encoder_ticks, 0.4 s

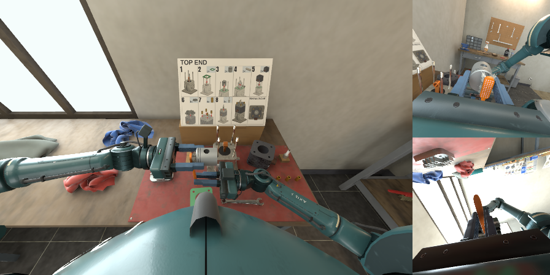R joints 14 36 -49 107 -50 40 -96, 328 28 171, 1 100 5, -100 1 0, 13. L joints 64 59 -93 122 4 27 -122, 339 17 277, 0 -100 0, -100 0 0, 49. Torso joints 448. Base. Head 0 46. Camera 110 0 591, 70 0 -72, 0 -100 0
2206,2462,1485,3268,1483,2508,952,13,2774,2718,987,3440,2090,2350,655,49,448,0,0,2048,2047,2570

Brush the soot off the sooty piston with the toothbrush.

2221,2453,1495,3256,1495,2520,958,0,2775,2720,987,3440,2089,2350,655,38,448,0,0,2048,2047,2570
